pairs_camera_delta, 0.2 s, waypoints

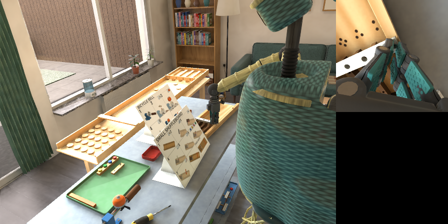R 322 63 1764, 8 90 44, 20 42 -89, 8. Base. Camera 928, -8 -89 -44

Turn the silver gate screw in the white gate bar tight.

position x=+0 y=+0 z=-1 rotation rx=-0.1 ry=-0.1 rz=+0.0 grip=+15
